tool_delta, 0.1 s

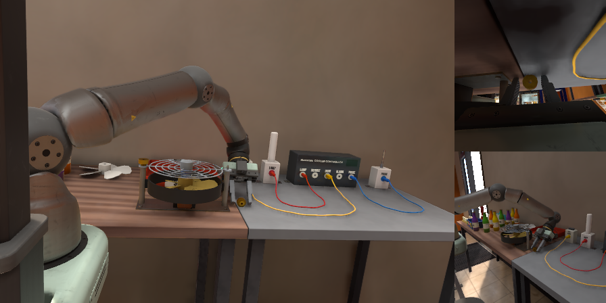R 72 313 902, 10 70 -70, 99 0 14, 40. Base. Camera 1130, 2 18 98, 100 -9 0

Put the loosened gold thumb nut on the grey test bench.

R500500500500499500460 B500500500
